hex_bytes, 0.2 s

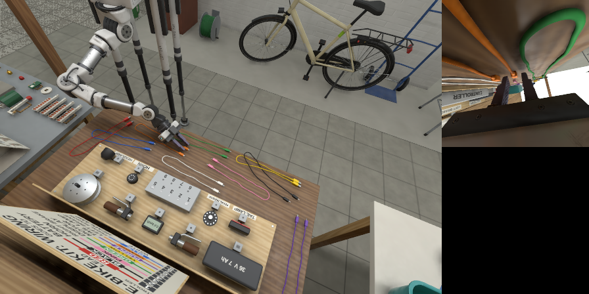R -108 837 562, 71 58 -41, 49 1 87, 27. Base. Camera 1658, 7 83 56, 100 -9 0

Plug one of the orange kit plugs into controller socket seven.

841802831800800800C24800800800
